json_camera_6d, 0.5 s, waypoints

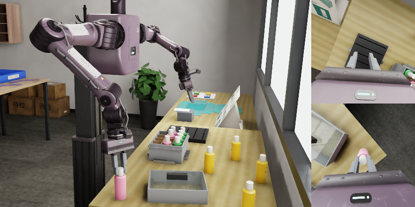R -129 242 1223, 8 99 10, -79 12 -61, 23. L 210 -22 1956, 32 92 23, 9 22 -97, 35. Base. Camera 624, 2 -97 -23
{"right": {"position": [-0.129, 0.242, 1.223], "rotation": [0.614, 0.029, -0.789, -0.785, 0.125, -0.606], "gripper": 0.023}, "left": {"position": [0.210, -0.022, 1.956], "rotation": [0.943, -0.334, 0.008, 0.086, 0.219, -0.972], "gripper": 0.035}, "base": [0.000, 0.000, 0.000]}

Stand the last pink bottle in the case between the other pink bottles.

{"right": {"position": [-0.096, 0.141, 1.215], "rotation": [0.620, 0.020, -0.784, -0.780, 0.123, -0.614], "gripper": 0.018}, "left": {"position": [0.210, -0.022, 1.956], "rotation": [0.943, -0.334, 0.008, 0.086, 0.218, -0.972], "gripper": 0.035}, "base": [0.000, 0.000, 0.000]}
